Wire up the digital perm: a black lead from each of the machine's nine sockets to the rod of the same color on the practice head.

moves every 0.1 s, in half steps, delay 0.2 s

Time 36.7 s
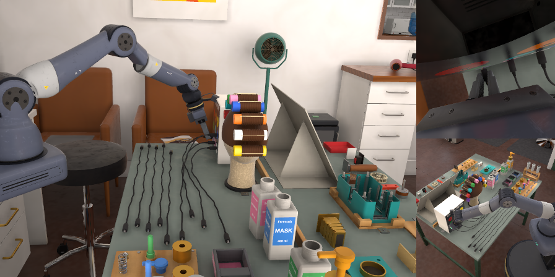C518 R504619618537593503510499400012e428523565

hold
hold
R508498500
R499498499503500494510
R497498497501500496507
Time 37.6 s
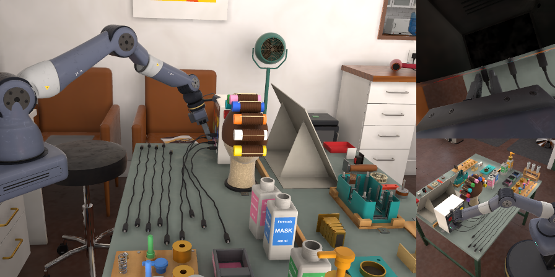C518 R504619618539592504510500400019e428522565

R486464498501498499500
R481464497501484499500
R476476494500470500500
R470486489500464500500
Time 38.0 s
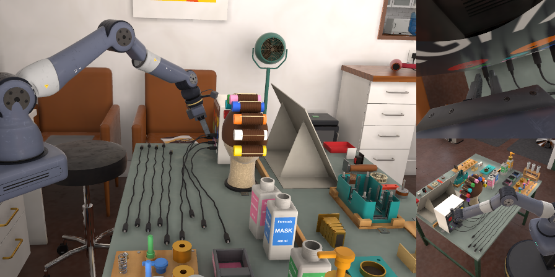C518 R500613618539592507517500402019e426516563

R464492483500464500500
R461496481500464500500
R455500478500464500500
R452502475500464500500
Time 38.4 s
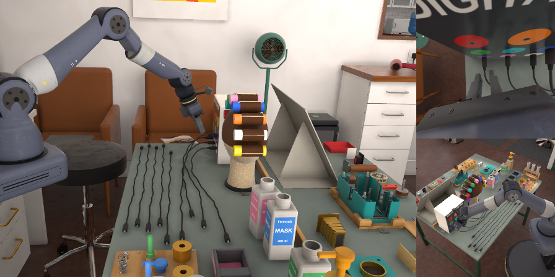C518 R494612615536592516540500408019e423507559

R452504475500464500500
R451504474499462501500
R453504474499464501500
R455504475500464500500
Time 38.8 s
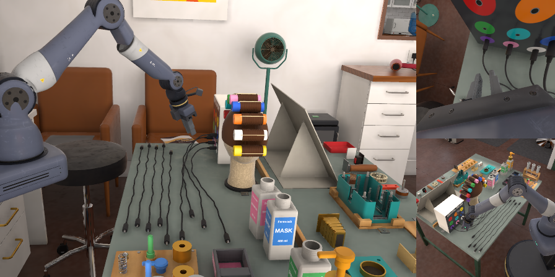C518 R482613609530592526566500425019e420499554

R452506475500462500500
R455504478500462500500
R461504478500462500500
R466508480500464500500
